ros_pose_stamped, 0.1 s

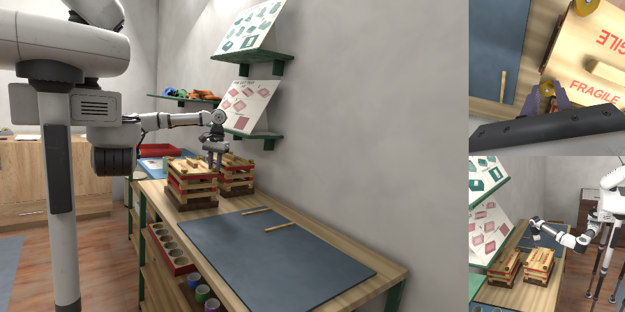R 680 214 186, 0 0 -100, -50 87 0, 28. Base. Camera 116 -753 490, 55 80 -21, 83 -55 9
pose: {position: {x: 0.6804, y: 0.2143, z: 0.1855}, orientation: {x: 0.258, y: -0.966, z: -0.001, w: 0.000}}
gripper: {position: 0.0283}
base: {forward: 0.0000, left: 0.0000, turn_left: 0.000}

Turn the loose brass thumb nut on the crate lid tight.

pose: {position: {x: 0.6810, y: 0.2133, z: 0.1855}, orientation: {x: 0.181, y: -0.983, z: -0.001, w: 0.000}}
gripper: {position: 0.0180}
base: {forward: -0.0001, left: 0.0000, turn_left: 0.000}
